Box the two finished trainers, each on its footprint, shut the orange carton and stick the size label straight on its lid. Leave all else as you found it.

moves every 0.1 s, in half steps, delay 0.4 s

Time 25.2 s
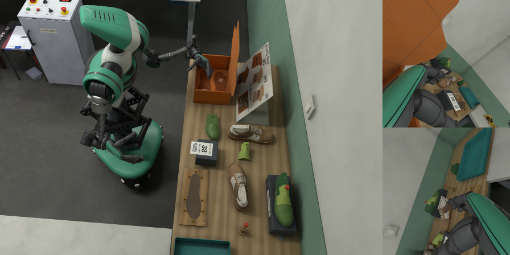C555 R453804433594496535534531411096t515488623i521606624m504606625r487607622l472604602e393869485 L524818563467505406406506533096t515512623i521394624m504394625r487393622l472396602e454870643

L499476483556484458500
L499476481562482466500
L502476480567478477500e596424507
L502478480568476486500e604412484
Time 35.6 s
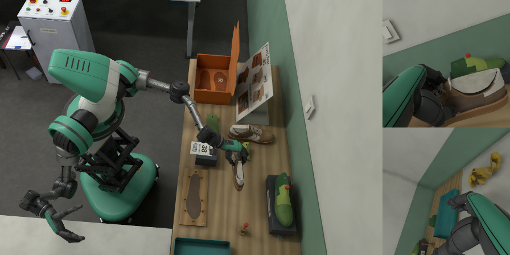C555 R407804347599496512513531406096t515488623i521606624m504606625r487607622l472604602e360869412 L563822430531589468405529489029t517475624i522433625m504431625r488428621l473416610e500807523

L409506578502512502500e486508600
L407504574502512502500e480506591
L409506566500510502500e479504581
L420508555500508502500e479502565
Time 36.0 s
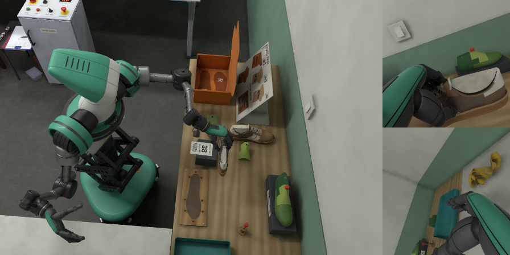C555 R406804347599496512513531406096t515488623i521606624m504606625r487607622l472604602e360869412 L546820447529589465405530497029t517476624i522433625m504431625r488428621l473416610e501809546

L436508537502506502500
L455506522502504502500
L472504511
L488500506500502502500t501458481r501506499
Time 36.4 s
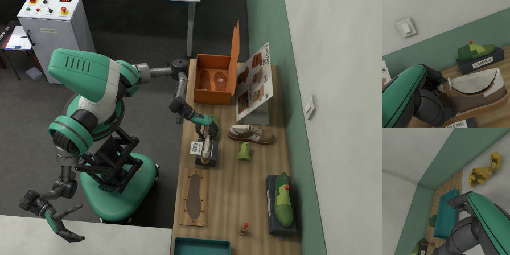C555 R406804348599496512513531406096t515488623i521606624m504606625r487607622l472604602e360869412 L529822460526589463405530504029t517476624i522434625m504431625r487429621l473416610e497810562

hold
hold
hold
B500503503
